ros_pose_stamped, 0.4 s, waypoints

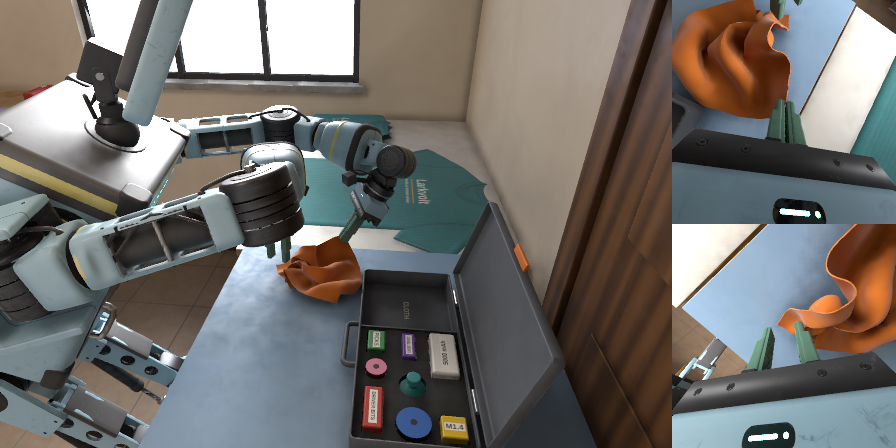R 392 68 38, 1 -1 -100, 85 -53 1, 29. L 546 107 55, -54 -4 -84, -10 99 1, 2. Base. Camera 458 -780 603, 6 86 -50, 100 -8 0
right_pose: {position: {x: 0.3917, y: 0.0681, z: 0.0380}, orientation: {x: 0.874, y: 0.487, z: 0.000, w: 0.007}}
right_gripper: {position: 0.0290}
left_pose: {position: {x: 0.5464, y: 0.1072, z: 0.0553}, orientation: {x: 0.051, y: -0.959, z: 0.008, w: 0.280}}
left_gripper: {position: 0.0018}
base: {forward: 0.0000, left: 0.0000, turn_left: 0.000}

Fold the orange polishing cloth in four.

right_pose: {position: {x: 0.3920, y: 0.0681, z: 0.0098}, orientation: {x: 0.873, y: 0.487, z: 0.001, w: 0.009}}
right_gripper: {position: 0.0220}
left_pose: {position: {x: 0.5464, y: 0.1073, z: 0.0553}, orientation: {x: 0.051, y: -0.959, z: 0.008, w: 0.280}}
left_gripper: {position: 0.0000}
base: {forward: 0.0000, left: -0.0001, turn_left: 0.000}
